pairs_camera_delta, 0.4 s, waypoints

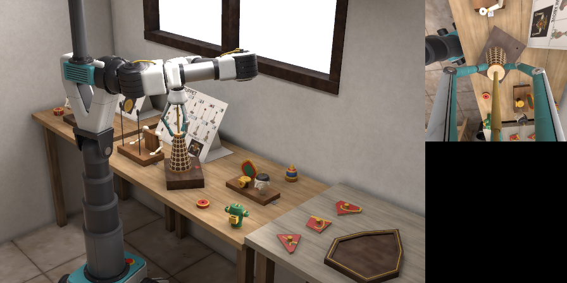R -144 -34 2221, 1 90 43, 99 -6 10, 42, tips 0 -28 199, 24 14 200, -24 14 199. Base. Camera 1104, 0 -91 -42

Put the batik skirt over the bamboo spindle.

position x=+0 y=+0 z=+0 grip=+15 thumb thumb_x=+0 thumb_y=-6 thumb_z=+0 index index_x=+6 index_y=+3 index_z=+0 middle middle_x=-8 middle_y=+4 middle_z=+0 | base forward=+0 left=+0 turn_left=+0.0
